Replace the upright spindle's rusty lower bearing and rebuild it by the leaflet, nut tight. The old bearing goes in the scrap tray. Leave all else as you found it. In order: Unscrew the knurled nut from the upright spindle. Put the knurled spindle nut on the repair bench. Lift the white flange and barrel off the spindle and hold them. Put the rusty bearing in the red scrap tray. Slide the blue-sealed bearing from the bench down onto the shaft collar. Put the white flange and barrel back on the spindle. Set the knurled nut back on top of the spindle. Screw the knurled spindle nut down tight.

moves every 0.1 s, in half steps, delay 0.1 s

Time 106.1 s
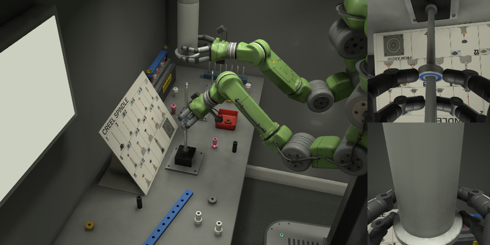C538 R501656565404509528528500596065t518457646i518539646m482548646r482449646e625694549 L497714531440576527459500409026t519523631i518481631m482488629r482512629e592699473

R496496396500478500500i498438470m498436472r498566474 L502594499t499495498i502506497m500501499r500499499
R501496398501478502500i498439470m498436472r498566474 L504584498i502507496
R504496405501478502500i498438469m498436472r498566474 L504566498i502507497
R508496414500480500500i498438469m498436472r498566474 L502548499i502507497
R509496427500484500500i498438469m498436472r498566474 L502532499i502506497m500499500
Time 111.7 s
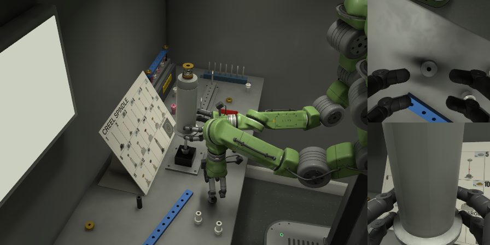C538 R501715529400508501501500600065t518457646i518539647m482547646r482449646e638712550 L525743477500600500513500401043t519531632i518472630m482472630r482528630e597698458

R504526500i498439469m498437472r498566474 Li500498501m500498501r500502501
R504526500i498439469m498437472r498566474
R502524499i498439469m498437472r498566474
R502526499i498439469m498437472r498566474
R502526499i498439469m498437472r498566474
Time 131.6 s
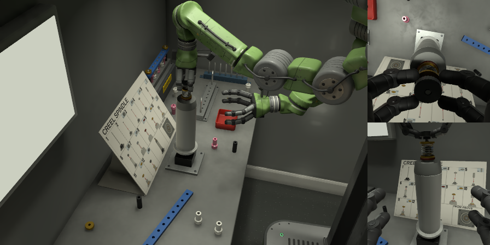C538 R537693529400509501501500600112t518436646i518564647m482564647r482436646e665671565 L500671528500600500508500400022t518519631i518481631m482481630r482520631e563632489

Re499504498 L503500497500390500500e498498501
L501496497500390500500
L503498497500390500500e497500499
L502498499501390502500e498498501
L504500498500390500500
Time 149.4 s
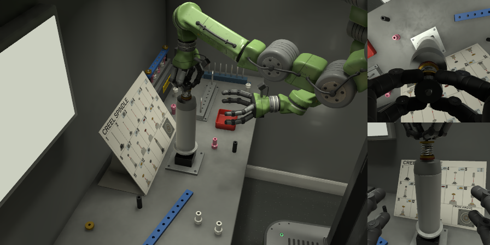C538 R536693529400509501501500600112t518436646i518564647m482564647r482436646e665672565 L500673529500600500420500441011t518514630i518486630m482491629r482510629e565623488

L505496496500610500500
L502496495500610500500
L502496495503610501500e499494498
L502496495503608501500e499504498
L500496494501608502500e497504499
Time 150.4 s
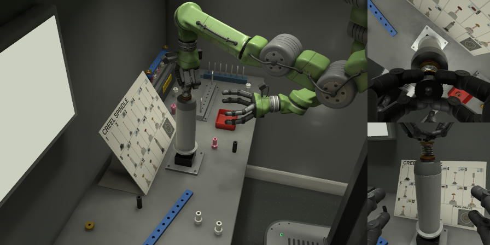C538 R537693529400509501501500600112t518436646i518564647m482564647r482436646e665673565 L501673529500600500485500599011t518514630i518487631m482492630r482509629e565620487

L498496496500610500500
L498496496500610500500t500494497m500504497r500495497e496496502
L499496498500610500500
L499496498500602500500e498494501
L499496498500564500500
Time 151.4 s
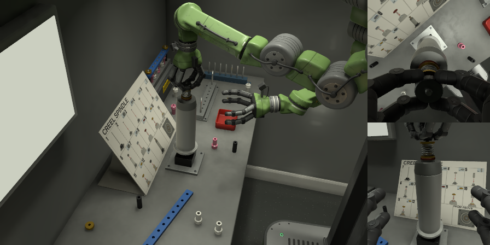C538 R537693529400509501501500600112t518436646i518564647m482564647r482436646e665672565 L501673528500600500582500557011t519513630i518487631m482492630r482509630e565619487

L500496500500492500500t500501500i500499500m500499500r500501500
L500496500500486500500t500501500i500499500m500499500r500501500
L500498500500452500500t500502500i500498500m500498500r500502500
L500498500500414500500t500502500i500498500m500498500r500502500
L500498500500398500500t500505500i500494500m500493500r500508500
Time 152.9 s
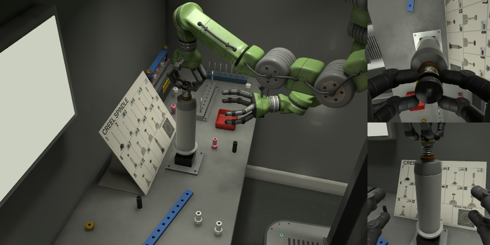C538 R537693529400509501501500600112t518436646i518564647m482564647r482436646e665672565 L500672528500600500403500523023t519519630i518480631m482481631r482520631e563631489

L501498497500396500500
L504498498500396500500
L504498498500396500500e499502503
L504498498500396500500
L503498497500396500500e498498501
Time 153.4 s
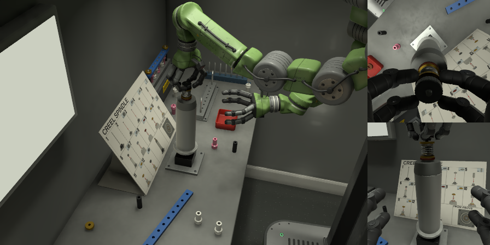C538 R537693529400509501501500600112t518436646i518564647m482564647r482436646e665672565 L500672528500600500427500432023t519519630i518481631m482481630r482520631e563634489

L501500497500396500500
Re499500498 L501500497500396500500e498496501
L502500499500396500500
Re499504498 L504498498500396500500e500498500
L503498497500396500500
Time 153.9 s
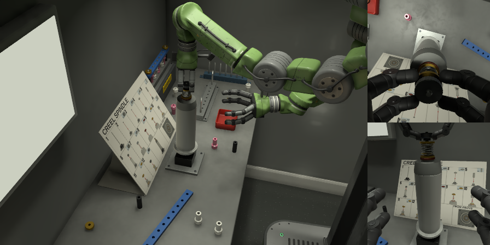C538 R537693529400509501501500600112t518436646i518564647m482564647r482436646e665672565 L500673529500600500516500401023t519519630i518481631m482481630r482520631e563634489

L501498497500396500500e498498501
L501498497500396500500
Re499500498 L504496498500396500500e500498500
L503498497500396500500e500498500
L502498499501404502500e498500501
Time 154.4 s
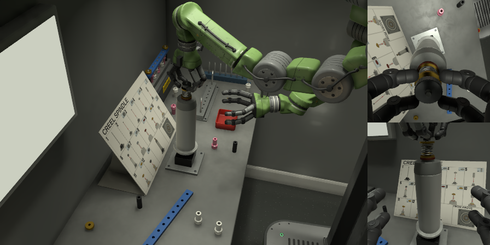C538 R537693529400509501501500600112t518436646i518564647m482564647r482436646e665672565 L500672528500600500590500457023t519519630i518481631m482481630r482520631e562633489

L501498497501440502500
L503498497500478500500
hold
hold
L502498499500504500500t500498500i500503500m500503500r500497500
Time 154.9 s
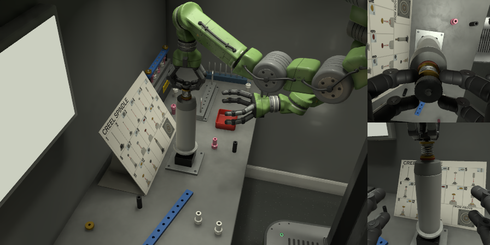C538 R537693529400509501501500600112t518436646i518564647m482564647r482436646e665672565 L500672528500600500599500483023t519519630i518481631m482481630r482520631e562634489

L502498499500506500500t500496500i500505500m500505500r500495500
Lt500496500i500505500r500495500
L504500498501512502500t500496500i500505500m500505500r500495500
L504500498500548500500t500497500i500505500m500505500r500495500
L503498497500586500500t500497500i500505500m500500501r500495500
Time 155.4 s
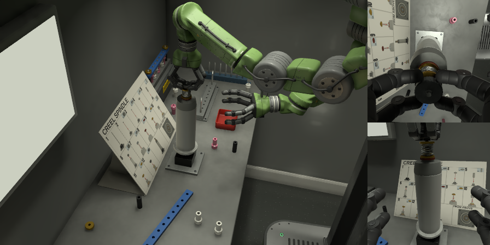C538 R537693529400509501501500600112t518436646i518564647m482564647r482436646e665672565 L500673528500600500594500466012t519514631i518486631m482487631r482514631e563633489

L503498497500604500500t500499500i500500499m500499500r500500499
L502500499500608500500t500499499i500505497m500504498r500495497
Re499502498 L502500499500610500500t500497496i500509494m500510494r500491494e503476497
L503498497500608500500t500494496i500513493m500513493r500487493
L503496497500608500500i500511494m500511494
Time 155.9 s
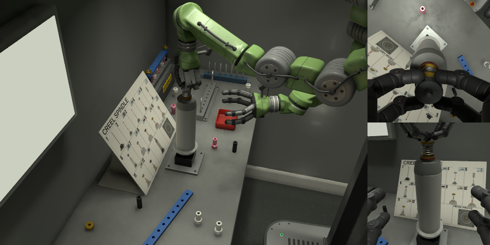C538 R537693529400509501501500600112t518436646i518564647m482564647r482436646e665672565 L500673528500600500522500403008t519512629i518488630m482489629r482511630e564629488

L504496498500608500500t500495498i500511495m500510495
L503496497500606500500
L503496497500608500500
L503496497500608500500
L503496497502608499500
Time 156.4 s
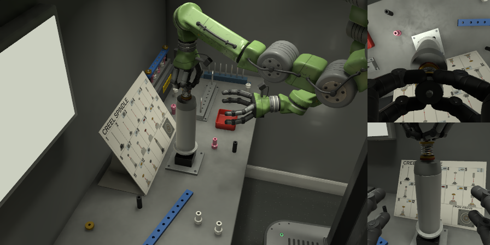C538 R537693529400509501501500600112t518436646i518564647m482564647r482436646e665672565 L500673529500600499429500429006t519511629i518489630m482490629r482511630e565624488

L501496497502608499500
L501496497501608502500
L501496497501608502500
L501496497500608500500e500494500
L501496497500608500500
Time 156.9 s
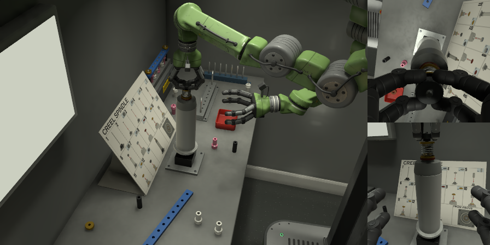C538 R537693529400509501501500600112t518436646i518564647m482564647r482436646e665672565 L501673529500600500402500522005t519511629i518489630m482491629r482511630e565620487

L501496497501604502500e500502500
Re499498498 L501496497503578501500
L501494497500550500500
L501498497500492500500
hold
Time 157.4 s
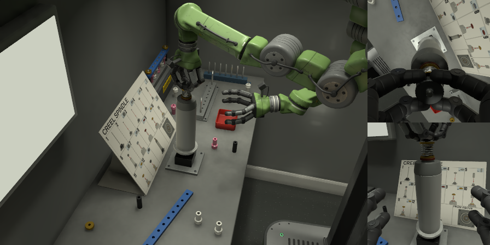C538 R537693529400509501501500600112t518436646i518564647m482564647r482436646e665672565 L501673528500600500425500566004t519509629i518489630m482495628r482510629e565620487

L501498497
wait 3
L501496497t499503504i500502502m500497504r500499503
Lt499519513i500484511m500479513r500517512
L501492497t500531515i500474512m500466515r500528513
L502484495t499529511i500468512m500465512r500533512
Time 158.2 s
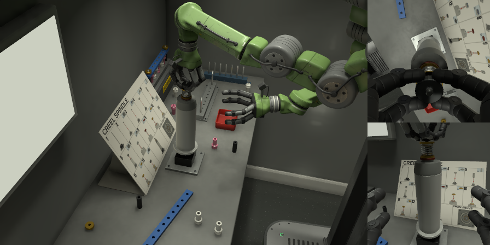C538 R537693529400509501501500600112t518436646i518564647m482564647r482436646e665672565 L500672529499600500423500564022t519520638i518482637m482486636r482517637e565620487

R501500497 L505468496500500500500t500516504i500479506m500474506r500522506e498496501
L511454491502500506500i500490502m500490502r500510502
L524454486506500508500m500498500
L541468474511500517500t500501500
L556484464516500524500t500501500
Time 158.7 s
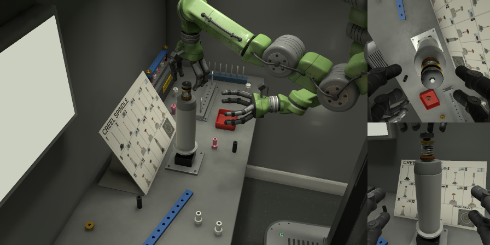C538 R536693529400509501500500600112t518436646i518564647m482564647r482436646e666673565 L503663527494600503423493564069t519542645i518457645m482456645r482543645e572623483

L567490457517500525500
Re499500498 L566490455517500525500e589572444
Re498500496 L561494460517500525500e579576450
Re498500496 L553496465514500522500e567570457
L541498474511498515500e553548467
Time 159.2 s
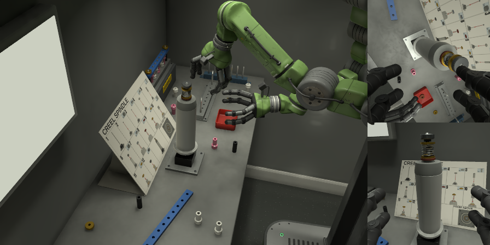C538 R537693528400509500500500600112t518436646i518564647m482564647r482436646e665673564 L519660516470593519429464560070t519543645i518457645m482457645r482543645e595643468

Re500502500 L529498481506498510500e538530476
L516500491504500505500
hold
hold
hold
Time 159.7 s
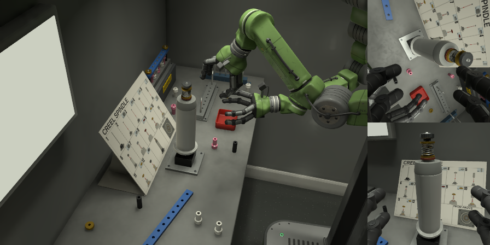C538 R537693529400509501501500600112t518436646i518564647m482564647r482436646e665673565 L524659513463590524431456558070t519543645i518457645m482457645r482543645e600647465

hold
hold
hold
hold
L502500499
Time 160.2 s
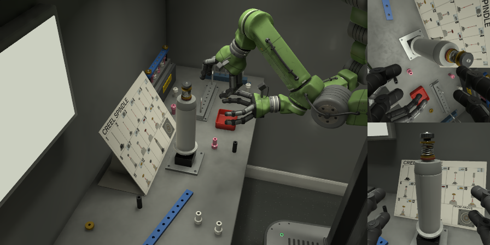C538 R537693529400509501501500600112t518436646i518564647m482564647r482436646e665673564 L524659513463590524431457558070t519543645i518457645m482457645r482543645e600647465

hold
hold
hold
hold
hold
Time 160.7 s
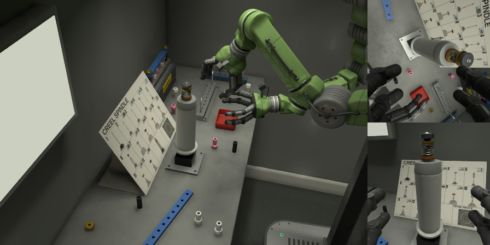C538 R537693529400509501501500600112t518436646i518564647m482564647r482436646e665673564 L524659514463590524431457558070t519543645i518457645m482457645r482543645e600647465

done
